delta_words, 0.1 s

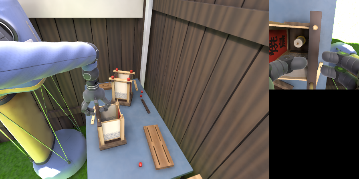R -191 584 549, 0 100 0, -95 0 -30, 27, tips 0 -25 158, 15 24 160, -15 24 160. Base. Camera 1626, 3 60 80, 100 -5 0

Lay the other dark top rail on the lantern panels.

R right 6 up 32 away 7 open 5t500497500i500502500m500502500 B500500500
